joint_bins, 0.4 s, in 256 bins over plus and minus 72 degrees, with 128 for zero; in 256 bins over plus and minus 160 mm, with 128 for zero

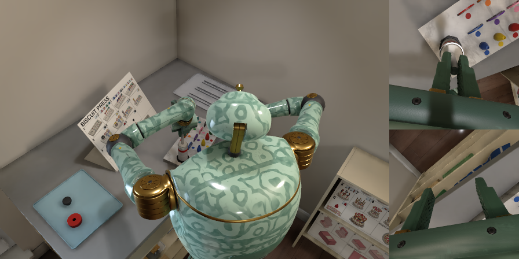R joints 83 53 -104 121 97 -88 94, 366 -225 105, 1 0 -100, -6 100 0, 58. L joints 76 14 -77 100 100 -120 -63, 457 7 204, 25 -2 -97, -8 -100 0, 10. Torso joints 420. Base. Camera -416 314 1215, 63 -26 -73, -37 -93 2

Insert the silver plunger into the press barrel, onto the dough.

128 128 128 128 128 128 128 134 125 128 128 127 124 130 126 0 128 128 128 128
